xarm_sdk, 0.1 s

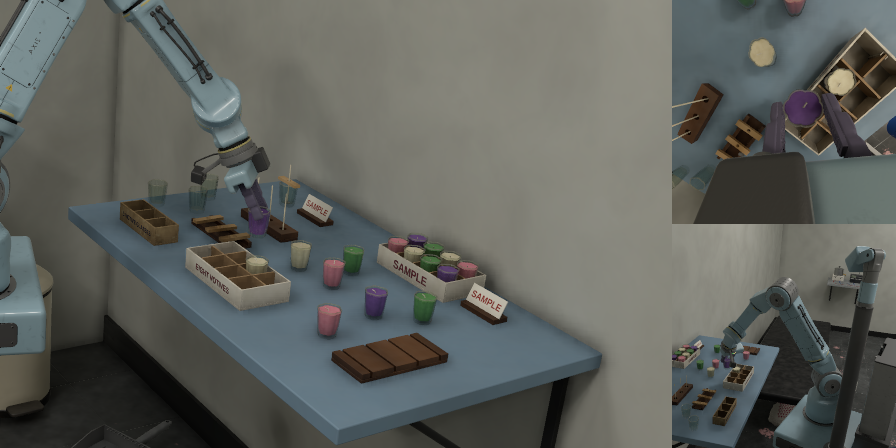R 563 35 125, 43 -19 -88, -41 -91 0, 38. Base. Camera 20 -1760 806, 34 87 -35, 94 -32 11
arm.set_servo_cartesian([563.2, 34.8, 124.9, -179.8, -28.2, -24.1])
arm.set_gripper_position(446)
base.move(0.0, 0.0, 0.0)

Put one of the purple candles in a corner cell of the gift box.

arm.set_servo_cartesian([531.9, 56.9, 120.7, -180.3, -28.0, -26.6])
arm.set_gripper_position(1)
base.move(-0.2, 0.0, 0.0)
